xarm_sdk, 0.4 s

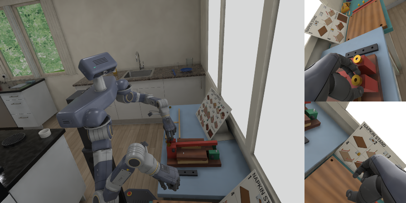R 414 -358 242, 0 0 -100, 99 17 0, 18, tips 15 24 125, 16 69 125, 7 44 74, -10 40 66, -22 39 59. L 376 96 141, 0 1 -100, -42 91 1, 25, tips 15 -28 125, 24 -68 126, 6 -68 125, -10 -40 61, -21 -39 55. Base. Camera 487 -846 887, -18 88 -43, 98 13 -13
right.set_servo_cartesian([413.9, -358.5, 242.4, -179.9, 0.1, 99.9])
right.set_gripper_position(158)
right.move_thumb(15.0, 23.6, 124.8)
right.move_index(15.6, 69.1, 125.4)
right.move_middle(6.6, 43.7, 73.8)
right.move_ring(-9.9, 40.0, 65.7)
right.move_little(-21.6, 39.1, 59.0)
left.set_servo_cartesian([375.8, 95.6, 140.9, 179.5, -0.1, -155.1])
left.set_gripper_position(222)
left.move_thumb(15.1, -27.7, 124.9)
left.move_index(24.4, -68.1, 126.1)
left.move_middle(5.8, -67.6, 125.4)
left.move_ring(-9.7, -39.9, 60.8)
left.move_little(-21.3, -39.4, 54.7)
base.move(0.0, 0.0, 0.0)

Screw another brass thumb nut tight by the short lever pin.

right.set_servo_cartesian([414.0, -359.0, 242.1, -180.0, 0.2, 99.9])
right.set_gripper_position(157)
right.move_thumb(15.2, 22.8, 124.8)
right.move_index(15.5, 69.0, 125.4)
right.move_middle(6.5, 43.9, 73.9)
right.move_ring(-9.9, 39.9, 65.7)
right.move_little(-21.4, 39.1, 59.0)
left.set_servo_cartesian([376.5, 94.2, 141.5, 180.1, 0.1, -113.2])
left.set_gripper_position(48)
left.move_thumb(15.2, -35.2, 124.7)
left.move_index(23.3, -64.4, 125.2)
left.move_middle(6.7, -66.2, 125.4)
left.move_ring(-9.7, -39.9, 65.8)
left.move_little(-21.3, -39.4, 59.7)
base.move(0.0, 0.1, 0.0)
